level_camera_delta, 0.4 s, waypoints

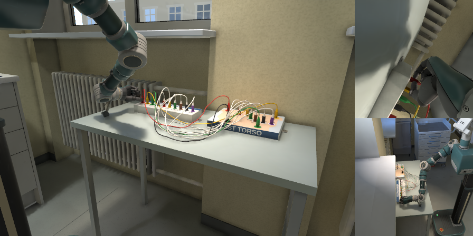R -170 280 1115, 96 23 18, -19 2 98, 0, tips 15 36 106, 18 58 109, 7 45 63, -11 43 56, -22 41 51. Base. Camera 338, 0 32 95, 100 -1 0

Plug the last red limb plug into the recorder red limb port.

R501500501t505522484i505477481m500500499r501499499l500500500 B500500500
